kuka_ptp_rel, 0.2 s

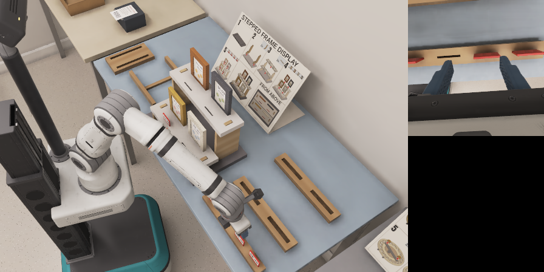R joints 48 25 92 13 59 -71, 471 -396 101, 20 7 -98, 29 -96 -1, 69. Torso joints 381. Base. Camera 234 -872 1252, 16 58 -80, 96 -27 0

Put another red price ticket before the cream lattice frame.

PTP_REL {A1 2.17, A2 5.60, A3 -8.51, A4 -0.22, A5 3.28, A6 -1.45}
